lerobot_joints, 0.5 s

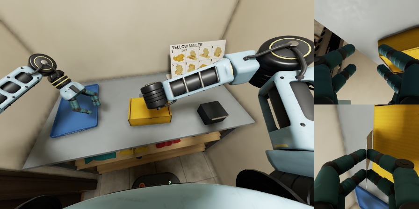R joints 106 22 -108 119 -128 80 105, 495 -19 1007, 71 0 -71, -71 0 -71, 0, tips 19 -6 130, 19 6 129, -19 5 129, -19 -6 129. L joints 72 62 -68 89 -68 98 -1, 453 270 990, -25 -43 -87, 87 -50 0, 34, tips 19 25 131, 19 -25 131, -19 -25 131, -19 26 131. Torso joints 699. Base. Head -6 52. Camera 129 -6 1392, 61 -6 -79, -10 -99 0
{"right_j1.pos": 106.3, "right_j2.pos": 21.9, "right_j3.pos": -108.4, "right_j4.pos": 119.1, "right_j5.pos": -128.1, "right_j6.pos": 79.8, "right_j7.pos": 105.2, "right_grip.pos": 0, "right_thumb_x.pos": 18.7, "right_thumb_y.pos": -5.6, "right_thumb_z.pos": 129.6, "right_index_x.pos": 18.6, "right_index_y.pos": 6.0, "right_index_z.pos": 129.3, "right_middle_x.pos": -18.6, "right_middle_y.pos": 5.2, "right_middle_z.pos": 128.6, "right_ring_x.pos": -18.6, "right_ring_y.pos": -6.0, "right_ring_z.pos": 129.3, "left_j1.pos": 72.4, "left_j2.pos": 62.0, "left_j3.pos": -67.6, "left_j4.pos": 88.8, "left_j5.pos": -68.2, "left_j6.pos": 98.2, "left_j7.pos": -1.2, "left_grip.pos": 30, "left_thumb_x.pos": 18.7, "left_thumb_y.pos": 24.9, "left_thumb_z.pos": 131.0, "left_index_x.pos": 18.6, "left_index_y.pos": -25.0, "left_index_z.pos": 130.8, "left_middle_x.pos": -18.6, "left_middle_y.pos": -25.3, "left_middle_z.pos": 131.2, "left_ring_x.pos": -18.6, "left_ring_y.pos": 25.5, "left_ring_z.pos": 130.8, "t1.pos": 699.3, "forward.pos": 0.0, "left.pos": 0.0, "turn_left.pos": 0.0, "pan.pos": -5.9, "tilt.pos": 52.0}

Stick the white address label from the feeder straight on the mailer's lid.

{"right_j1.pos": 103.6, "right_j2.pos": 20.6, "right_j3.pos": -111.5, "right_j4.pos": 119.1, "right_j5.pos": -133.1, "right_j6.pos": 79.5, "right_j7.pos": 107.5, "right_grip.pos": 0, "right_thumb_x.pos": 18.7, "right_thumb_y.pos": 2.6, "right_thumb_z.pos": 126.0, "right_index_x.pos": 18.6, "right_index_y.pos": -7.2, "right_index_z.pos": 122.3, "right_middle_x.pos": -18.6, "right_middle_y.pos": -8.6, "right_middle_z.pos": 120.8, "right_ring_x.pos": -18.6, "right_ring_y.pos": 9.0, "right_ring_z.pos": 121.3, "left_j1.pos": 76.7, "left_j2.pos": 49.5, "left_j3.pos": -72.2, "left_j4.pos": 92.7, "left_j5.pos": -82.4, "left_j6.pos": 92.4, "left_j7.pos": 26.0, "left_grip.pos": 16, "left_thumb_x.pos": 18.7, "left_thumb_y.pos": 15.6, "left_thumb_z.pos": 131.1, "left_index_x.pos": 18.6, "left_index_y.pos": -18.1, "left_index_z.pos": 130.7, "left_middle_x.pos": -18.6, "left_middle_y.pos": -16.5, "left_middle_z.pos": 131.2, "left_ring_x.pos": -18.6, "left_ring_y.pos": 18.5, "left_ring_z.pos": 130.7, "t1.pos": 699.3, "forward.pos": 0.3, "left.pos": -0.1, "turn_left.pos": 0.0, "pan.pos": -5.9, "tilt.pos": 52.1}
